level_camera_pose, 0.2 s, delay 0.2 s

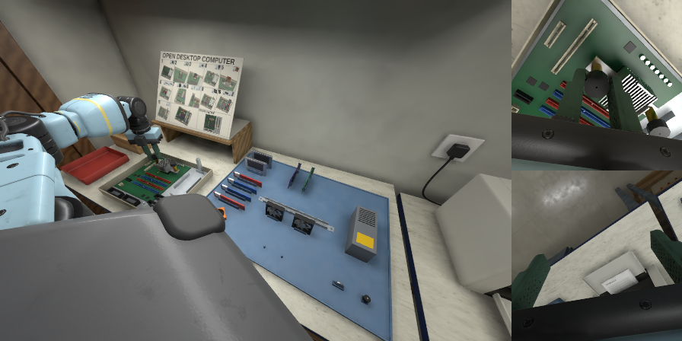R 402 107 -229, 0 100 0, -66 0 75, 110. L -432 434 587, 0 100 0, 100 0 6, 25. Base. Head 49 41. Camera 508, 0 66 75, 100 0 0
R600527193500600500434500575110 L392608397500600500600500506025 B500500500 E500500

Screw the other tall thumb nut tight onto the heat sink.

L392608397500600500600500506040 E499500
